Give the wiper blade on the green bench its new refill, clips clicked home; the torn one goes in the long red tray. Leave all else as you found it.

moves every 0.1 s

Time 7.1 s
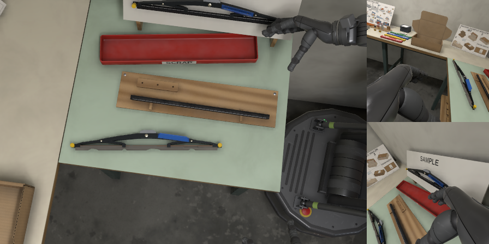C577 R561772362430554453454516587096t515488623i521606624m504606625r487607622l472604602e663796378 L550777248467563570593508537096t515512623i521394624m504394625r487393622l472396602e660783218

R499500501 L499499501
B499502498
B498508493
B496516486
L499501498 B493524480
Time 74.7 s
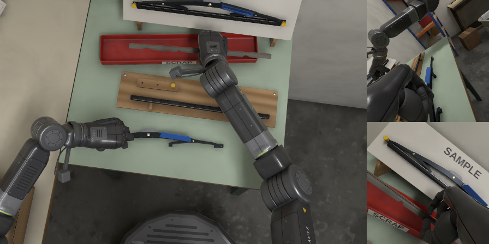C577 R512801375492597524501477597002t518533607i519557608m506544565r490542557l479541552e557762272 L461803306529596503405529490000t521456580i517452625m506457574r490459566l477462560e385770239

R468506527508500498500e456474516
R477504520506500499500e465472514
R487501513505500499500e474478509
R495500506
hold
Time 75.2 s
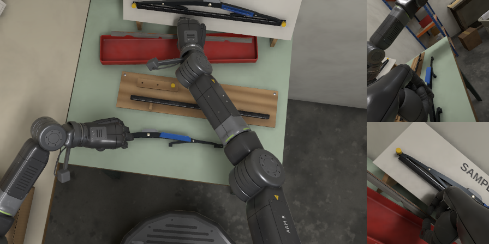C577 R501803385495595532500468595002t518533607i519557608m506544565r490542557l479541552e540750278 L461803306529596503405529490000t521456580i517452625m506457574r490459566l477462560e385770239

hold
hold
hold
hold
R502498498
R503497497 L500499499
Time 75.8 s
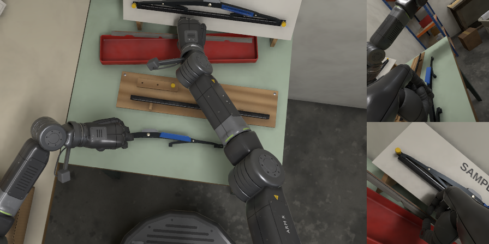C577 R501803385495594532500468595002t518533607i519557608m506544565r490542557l479541552e541751278 L461803306529596503405529490000t521456580i517452625m506457574r490459566l477462560e385770239

R503498497
hold
hold
hold
R501502499500499501500
R503507499500498503500
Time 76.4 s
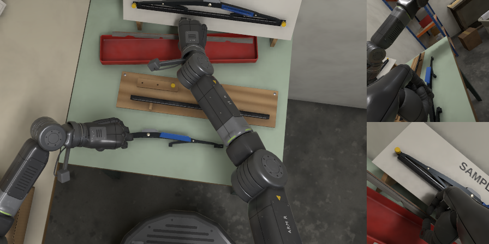C577 R501804385494594532500468595002t518533607i519557608m506544565r490542557l479541552e542751278 L460803306529596503405529490000t521456580i517452625m506457574r490459566l477462560e385770239

R504513499500496505500e504500500
R505516499500495505500t499503497i501496498m500500501r500500501l500500501e502498501
R506520500499497503500e494497501 L501499499
R506520501e486496500
R506521502t500504497e480495499
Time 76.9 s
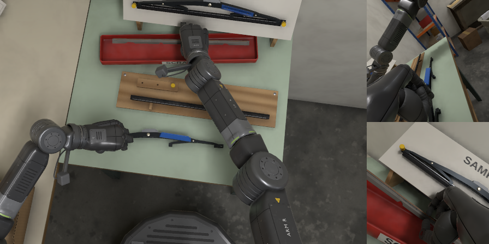C577 R501808384485593534496465594002t518532608i519555607m506544566r490542558l478541552e542751278 L460802305529596503405529490000t521456580i517452625m506457574r490459566l477462560e385770239

R507522502497501500500e477494498
Re484496499
R509518502e494499499
Re501502500
hold
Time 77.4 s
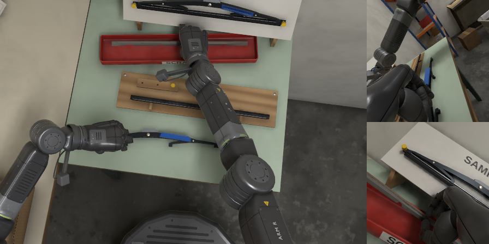C577 R500810384484591538495460592002t519531609i520553607m506544566r490542558l478541553e535749277 L460802304529596503405529490000t521456580i517452625m506457574r490459566l477462560e385770240

hold
Rt500504497
Rt500501499
Rt500499500i500501500
Ri500503501
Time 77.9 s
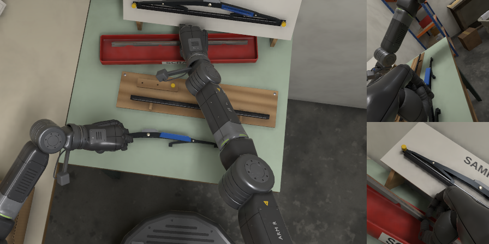C577 R500810385484591539495460592003t519530610i520550605m506544566r490542558l478541553e534749277 L460802305529596503405529490000t521456580i517452625m506457574r490459566l477462560e385770240

Rt500499499i499505501
Rt500498499i499507502
Rt500498499i499509503
R510517500t500498499i499511504
Rt500500499i498512505
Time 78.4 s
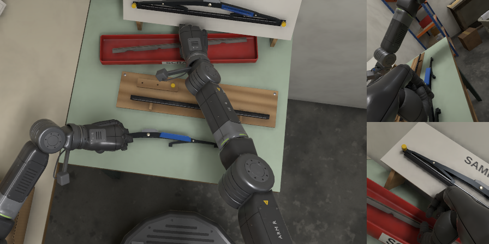C577 R500810385484591539495460592005t519526609i520549603m506544566r490542558l478541553e534749278 L460802305529596503405529490000t521456580i517452625m506457574r490459566l477462560e385770240

Rt500502500i498514506
Rt500501500i498517506
R510514501t499501499i496523506m500499503r500498503l500499503
R510510501t499502499i496524506m500499505l500499504
R511501500t499500499i496528505m500500505r500498503e537505504
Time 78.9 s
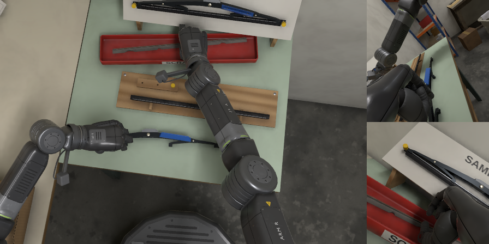C577 R500811384484591538495461592006t518528608i519556605m506543568r490540560l478540555e538751277 L460802305529596503405529490000t521456580i517452625m506457574r490459566l477462560e385770240

R512492497t499500499i495527504m500500505r500500502l500500503e544499506
R512482494t499499499i495527503m500500502r500500502
R512479489m500500503r500500502
R512486475r500500502l500500501
R509496459i500496500r500500502
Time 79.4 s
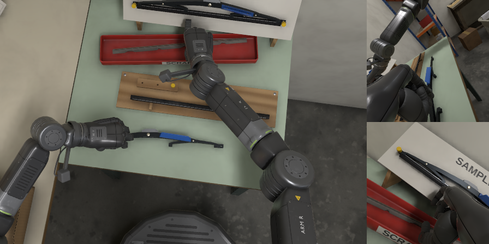C577 R504805378486593534496466594021t517528607i515584609m506543574r490540564l478540558e560754277 L461803306529596503405529490000t521456580i517452625m506457574r490459566l477462560e385770239

R511500449498501500500i502484500r500500502
R511501446i502483499l501499501
R512505446498504500500
R512509447497508500500i501495499 L501499500
R511511449496510500500e517517479
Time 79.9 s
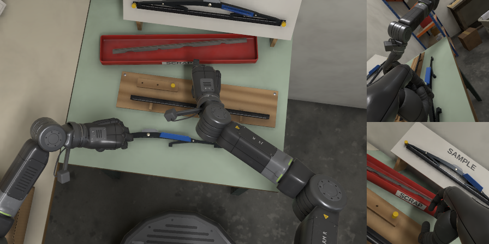C577 R509807350488594532503468595012t517528607i517567608m506543574r490540566l479539559e578765264 L460803306529596503405529490000t521456580i517452625m506457574r490459566l477462560e385770239

R510510454496510500500e513514482
R508508464497508500500e509511485
R505506476499505500500
R503503487499503500500
R502501494
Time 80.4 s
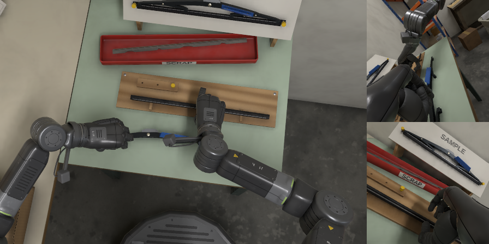C577 R512811334491595529514472595012t517528607i518566608m506543574r490540566l479539559e583770257 L460803306529596503405529490000t521456580i517452625m506457574r490459566l477462560e385770239

hold
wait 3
R500499500
hold
hold
hold
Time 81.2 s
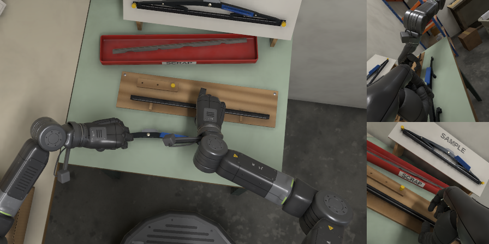C577 R512811334491595529514473595012t517528607i518566608m506543574r490540566l479539559e583770257 L460803306529596503405529490000t521456580i517452625m506457574r490459566l477462560e385770239

R501504500
R501509500
R501511499
R502509499
R501507499
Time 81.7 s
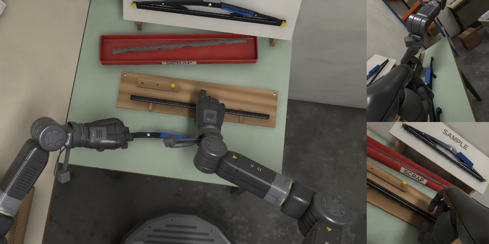C577 R513815334491595529514473595012t517528607i518566608m506543574r490540566l479539559e582771256 L460803306529596503405529490000t521456580i517452625m506457574r490459566l477462560e385770239

R501506500
hold
hold
hold
Rt501503500
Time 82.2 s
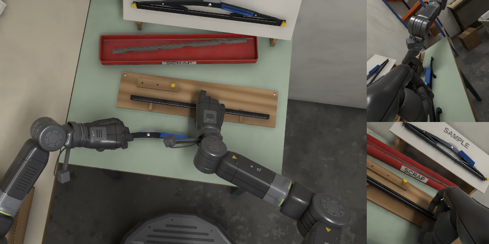C577 R513817334491595529514473595012t517528607i518566608m506543574r490540566l479539559e581772256 L460803306529596503405529490000t521456580i517452625m506457574r490459566l477462560e385770239

hold
hold
Rt500503500
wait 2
Rt500502500
hold
Rt500502500
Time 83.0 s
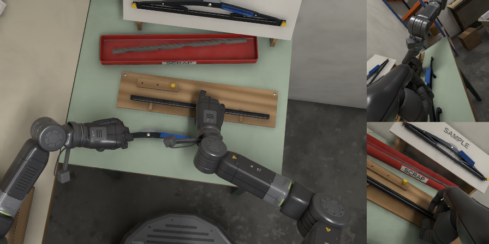C577 R513817334491595529514473595006t518534607i518566608m506543574r490540566l479539559e581772256 L460803306529596503405529490000t521456580i517452625m506457574r490459566l477462560e385770239

Rt500502499
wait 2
Rt500498500
Rt500498499i500497499m500500499r500501500
Rt500498500i500498500m499500500
Rt500502500i500499500
Rt500503501i500501500m500500501
hold
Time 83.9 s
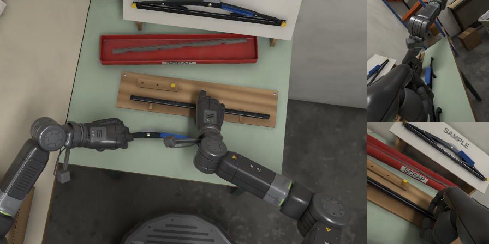C577 R513817334491595529514473595004t518535606i518565608m506543574r490540566l479539559e581772256 L460803306529596503405529490000t521456580i517452625m506457574r490459566l477462560e385770239

hold
hold
Rt500496500i500499500
Rt500499498i500497499m500500498r500500499l500500499
Rt500501498i501495499m500500497r500500497l500500497
Ri501496499m500500497l501500497
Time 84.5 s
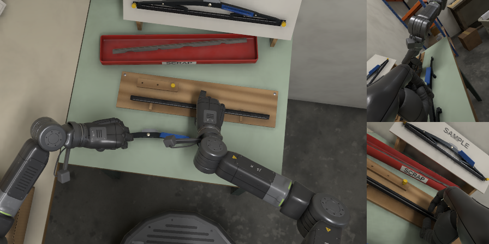C577 R513817334491595529514473595003t518535605i518564607m506543573r490540565l479539558e581772256 L460803306529596503405529490000t521456580i517452625m506457574r490459566l477462560e385770239

Rm500500497r500500497
Rt500501500i500498500m500500497r500500497l501501498
Ri500498499m500500497l500500498
Rt500501500m500500497r499500497l500500498
Rm500500497r499501498l500501498
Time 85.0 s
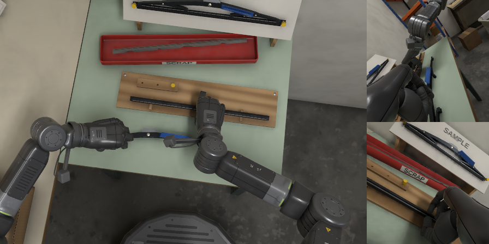C577 R513817334491595529514473595000t518538605i518561606m506543568r490540560l479539554e581772256 L460803306529596503405529490000t521456580i517452625m506457574r490459566l477462560e385770239

Rt500501500i500499500
Rm500501498r500501499l500501499
Ri500498500r500501499
Rt500501500r500501499
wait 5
R501497499
R500494498
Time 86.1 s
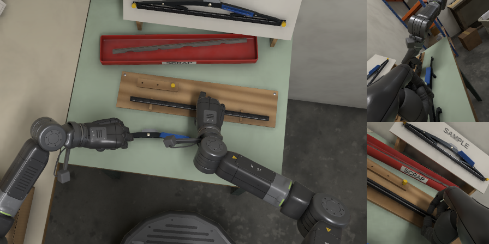C577 R513816334491595529514473595000t518539605i518559606m506544565r490542558l478541553e582772256 L460803306529596503405529490000t521456580i517452625m506457574r490459566l477462560e385770239

R500490499
R501487499t500502499i500499500m500500499r500501499l500501499
R501483500t500498502i500500502m500499509r500498508l500498507e504493505
R501488499t499502502i500497502r500498508
Ri500497501
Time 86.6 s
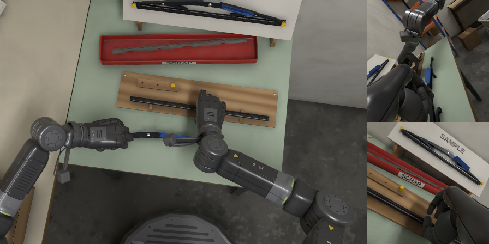C577 R513810334491595529514473595000t517539607i518558608m506543573r490540565l478539559e583770257 L460803306529596503405529490000t521456580i517452625m506457574r490459566l477462560e385770239

Rt500504500i501495500
Rt500498500i500499500
R501499500498500500500t500495500i500502500
R501500501495500501500t500497500i500501500
R501501502491499501500t500495500i499504500
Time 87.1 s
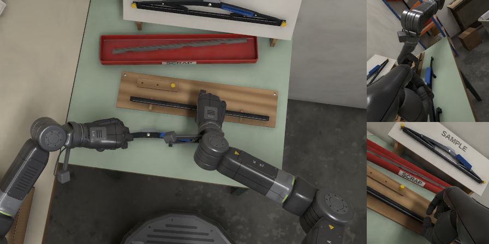C577 R513811334491596525514476596000t517537607i519557608m506543574r490540566l478539560e583769258 L460803306529596503405529490000t521456580i517452625m506457574r490459566l477462560e385770239

R501502503487498501500t500499500i499501500
R501502504485498501500t500494500i499506500
R501502504485498502500t500498500i500501500
R501501502487499502500t500494501i499506500
R501500501491499501500t500495501i499505500
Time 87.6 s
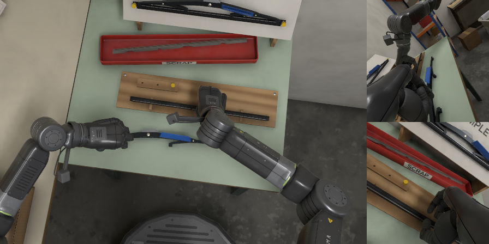C577 R513812335487599499512503599006t517532607i518562608m506543574r490540566l478539560e580765263 L460803306529596503405529490000t521456580i517452625m506457574r490459566l477462560e385770239

R501499500495499500500t500495500
Rt500498499
hold
hold
R500505499
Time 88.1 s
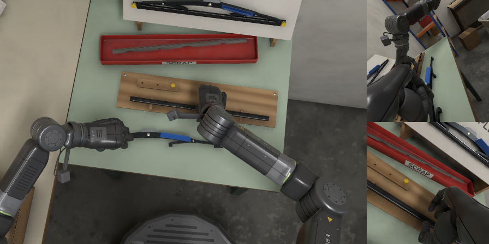C577 R513812335488599496511505599011t517529606i517566608m506543574r490540566l478539560e580764264 L460803306529596503405529490000t521456580i517452625m506457574r490459566l477462560e385770239

R501510499
R501511499
R501508499
R500504499
hold
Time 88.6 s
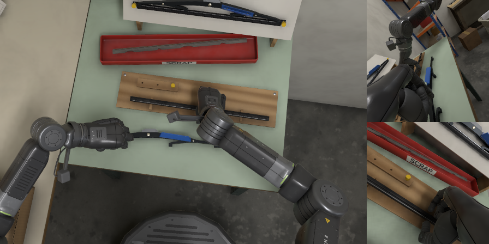C577 R513817335488599496511505599011t517529606i517566608m506543574r490540566l478539560e579766263 L460803306529596503405529490000t521456580i517452625m506457574r490459566l477462560e385770239

hold
Rt500503500i500497500
Rt500505500i501495500
Ri501495500
Ri501494500
Ri500495500
Rt500501500i500494500
